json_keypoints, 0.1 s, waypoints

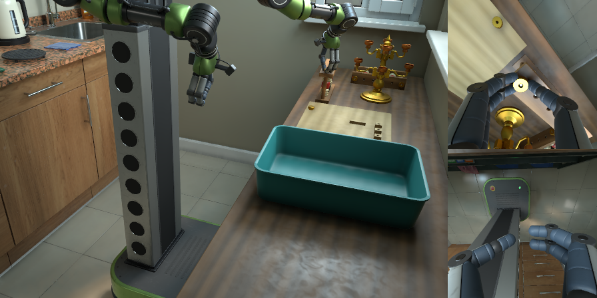R 141 -145 982, -13 -1 -99, 6 -100 1, 19, tips 0 -19 130, 12 18 131, -12 17 130. L 396 620 914, 0 -2 -100, -68 74 -2, 16, tips 0 16 145, 12 -16 146, -12 -17 147. Base. Camera 557 -1094 1376, -30 83 -46, 94 35 3
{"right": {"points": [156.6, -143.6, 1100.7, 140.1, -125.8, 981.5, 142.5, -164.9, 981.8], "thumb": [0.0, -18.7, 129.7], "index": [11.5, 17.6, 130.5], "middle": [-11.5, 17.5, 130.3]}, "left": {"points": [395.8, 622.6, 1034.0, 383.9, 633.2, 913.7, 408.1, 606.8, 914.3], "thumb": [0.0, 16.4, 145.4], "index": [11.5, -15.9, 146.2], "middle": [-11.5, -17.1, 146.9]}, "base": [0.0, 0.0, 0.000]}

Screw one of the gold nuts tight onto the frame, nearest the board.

{"right": {"points": [156.3, -144.5, 1100.5, 140.4, -126.9, 981.3, 142.7, -165.3, 981.6], "index": [11.5, 17.7, 130.0], "middle": [-11.5, 17.6, 130.2]}, "left": {"points": [397.4, 621.3, 1034.3, 398.0, 630.8, 914.2, 396.7, 609.9, 914.4], "thumb": [0.0, 2.5, 140.2], "index": [11.5, -7.4, 143.3], "middle": [-11.5, -6.2, 142.9]}, "base": [-0.7, 0.5, 0.000]}
